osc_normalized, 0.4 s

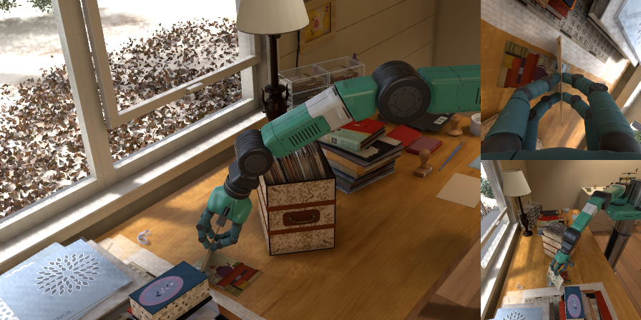R 647 508 91, 37 20 -91, 80 43 42, 0, tips 18 -6 146, 18 6 146, -18 6 146, -18 -6 145. Camera -115 1196 851, 61 -63 -48, -75 -66 -7

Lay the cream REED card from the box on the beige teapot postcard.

[0.000, 0.000, -0.004, 0.000, 0.000, 0.000, 0.54, 0.000, -0.131, 0.013, 0.000, 0.138, 0.016, 0.000, 0.135, 0.016, 0.000, -0.136, 0.018]
